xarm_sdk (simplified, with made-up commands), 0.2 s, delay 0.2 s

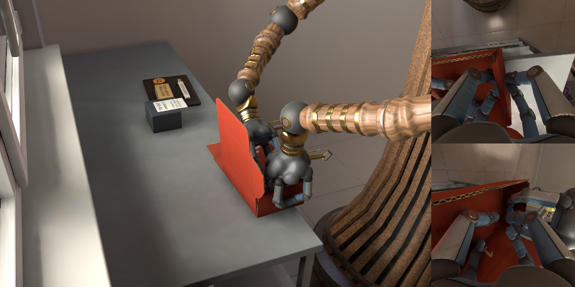R 595 51 855, 0 78 -62, 69 45 57, 29, tips 0 -25 179, 21 0 179, -2 23 179, -85 3 180. L 579 128 827, 0 -6 -100, -63 78 -5, 10, tips 0 17 173, 15 -1 172, -2 -13 172, -16 6 173. Base. Camera 1089 982 1675, -28 -78 -56, -94 33 0
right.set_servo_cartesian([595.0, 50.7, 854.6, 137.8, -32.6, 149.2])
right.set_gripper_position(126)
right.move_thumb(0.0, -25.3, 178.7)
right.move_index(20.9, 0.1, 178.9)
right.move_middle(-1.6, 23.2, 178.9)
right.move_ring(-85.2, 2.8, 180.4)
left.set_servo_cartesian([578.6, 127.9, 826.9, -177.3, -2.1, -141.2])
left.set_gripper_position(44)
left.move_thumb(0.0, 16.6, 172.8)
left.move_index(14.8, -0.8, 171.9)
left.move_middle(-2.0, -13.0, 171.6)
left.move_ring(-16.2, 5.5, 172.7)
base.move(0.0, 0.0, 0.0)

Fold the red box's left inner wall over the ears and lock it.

right.set_servo_cartesian([593.3, 45.1, 867.4, 138.2, -33.7, 149.3])
right.set_gripper_position(32)
right.move_thumb(0.0, -15.0, 177.0)
right.move_index(12.1, 0.1, 176.1)
right.move_middle(-0.1, 10.3, 176.4)
right.move_ring(-86.3, 0.0, 179.8)
left.set_servo_cartesian([577.8, 128.0, 825.6, -177.3, -2.3, -141.7])
left.set_gripper_position(0)
left.move_thumb(-1.0, 5.6, 166.9)
left.move_index(-2.4, 16.1, 159.7)
left.move_middle(-5.7, 1.4, 163.3)
left.move_ring(6.8, -15.5, 156.7)
base.move(-0.1, 0.0, 0.0)
